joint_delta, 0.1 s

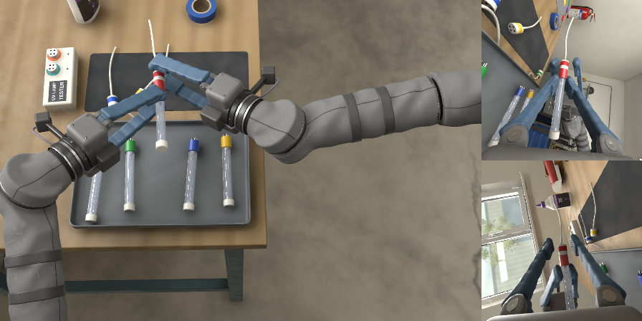R joints 65 19 -92 91 -5 -50 15, 682 102 122, 84 51 -20, -17 -10 -98, 36. L joints 28 32 -19 87 -98 68 8, 635 136 130, 39 -89 -25, 8 -23 97, 13. Camera 168 188 903, 36 -16 -92, -41 -91 0

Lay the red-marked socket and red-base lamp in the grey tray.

R539540477558603460445500 L498538487530480508481487
